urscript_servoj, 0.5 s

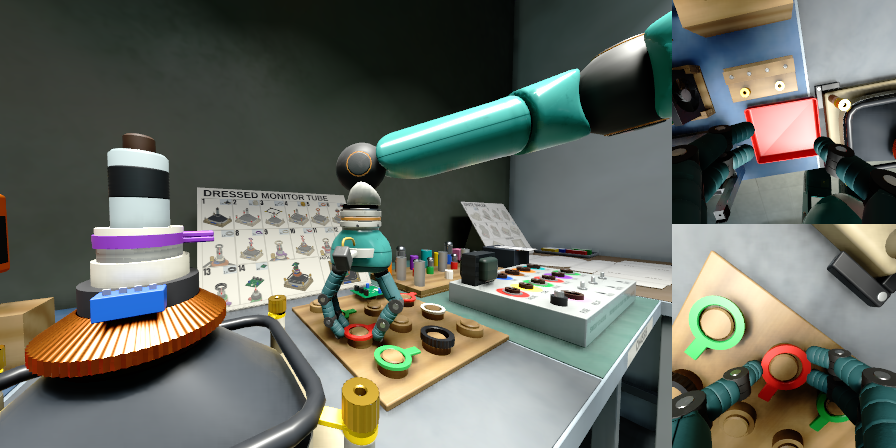R joints 116 53 -89 101 94 -76 10, 507 -86 30, 0 0 -100, 46 89 0, 37, tips 0 -27 145, 12 28 146, -12 27 146. L joints 131 112 -78 131 -62 99 -30, 346 333 228, 0 0 -100, 17 -99 0, 53, tips 0 36 145, 12 -34 146, -12 -35 147. Torso joints 365. Base. Head -7 2. Camera 183 -11 196, 99 -12 -4, -12 -99 0
servoj([2.0271, 0.9209, -1.5505, 1.7569, 1.6351, -1.3254, 0.1705]) # right
rq_move(179) # right
set_thumb([0.000, -0.027, 0.145]) # right
set_index([0.012, 0.028, 0.146]) # right
set_middle([-0.012, 0.027, 0.146]) # right
servoj([2.2948, 1.9466, -1.3571, 2.2803, -1.0862, 1.7304, -0.5305]) # left
rq_move(148) # left
set_thumb([0.000, 0.036, 0.145]) # left
set_index([0.012, -0.034, 0.146]) # left
set_middle([-0.012, -0.035, 0.147]) # left
set_torso([0.365])
set_base([0.000, 0.000, 0.0000])
set_head([-0.1211, 0.0361])

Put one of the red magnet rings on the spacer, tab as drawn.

servoj([2.1142, 0.9415, -1.4973, 1.7911, 1.7229, -1.4102, -0.1751]) # right
rq_move(210) # right
set_thumb([0.000, -0.018, 0.143]) # right
set_index([0.012, 0.020, 0.145]) # right
set_middle([-0.012, 0.021, 0.145]) # right
rq_move(146) # left
set_thumb([0.000, 0.035, 0.145]) # left
set_index([0.012, -0.034, 0.147]) # left
set_middle([-0.012, -0.034, 0.147]) # left
set_head([-0.1198, 0.0373])
